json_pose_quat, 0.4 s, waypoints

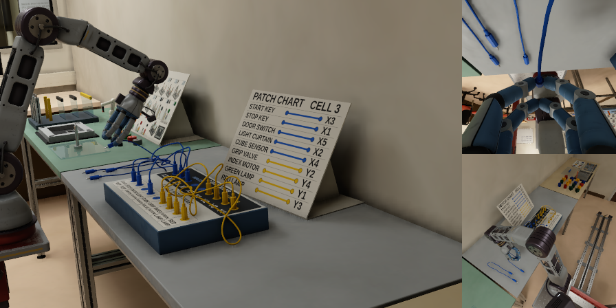R 664 33 133, -63 0 -77, -3 -100 3, 9, tips 18 -11 147, 18 14 147, -18 6 146, -18 -7 146. Base. Camera 219 -1824 510, 41 88 -23, 90 -43 -6
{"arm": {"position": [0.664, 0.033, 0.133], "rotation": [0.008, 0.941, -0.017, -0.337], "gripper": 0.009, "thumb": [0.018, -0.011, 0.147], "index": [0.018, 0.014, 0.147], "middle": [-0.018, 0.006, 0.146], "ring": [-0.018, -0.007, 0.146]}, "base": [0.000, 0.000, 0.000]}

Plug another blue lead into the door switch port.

{"arm": {"position": [0.660, -0.033, 0.193], "rotation": [0.013, 0.982, -0.029, -0.186], "gripper": 0.000, "thumb": [0.018, -0.006, 0.146], "index": [0.018, 0.006, 0.145], "middle": [-0.018, 0.002, 0.145], "ring": [-0.018, -0.003, 0.144]}}
